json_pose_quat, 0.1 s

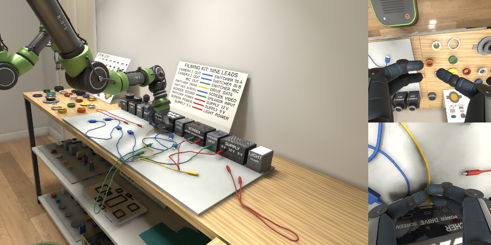R 612 -99 30, 1 22 -98, -14 97 21, 1, tips 0 -11 127, 12 4 129, -12 10 132. L 371 370 230, 0 0 -100, 18 98 0, 20, tips 0 19 130, 12 -18 131, -12 -18 131. Base. Camera -92 -966 447, 67 66 -33, 72 -69 7
{"right": {"position": [0.612, -0.099, 0.030], "rotation": [0.014, -0.068, 0.992, 0.109], "gripper": 0.001, "thumb": [0.000, -0.011, 0.127], "index": [0.012, 0.004, 0.129], "middle": [-0.012, 0.010, 0.132]}, "left": {"position": [0.371, 0.370, 0.230], "rotation": [0.002, -0.089, -0.996, 0.001], "gripper": 0.020, "thumb": [0.000, 0.019, 0.130], "index": [0.012, -0.018, 0.131], "middle": [-0.012, -0.018, 0.131]}, "base": [0.000, 0.000, 0.000]}

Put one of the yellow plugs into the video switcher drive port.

{"right": {"position": [0.600, -0.099, 0.029], "rotation": [0.013, -0.069, 0.992, 0.109], "gripper": 0.000, "thumb": [0.000, -0.010, 0.127], "middle": [-0.012, 0.004, 0.128]}, "left": {"gripper": 0.021, "thumb": [0.000, 0.020, 0.129], "index": [0.012, -0.018, 0.130], "middle": [-0.012, -0.018, 0.130]}}
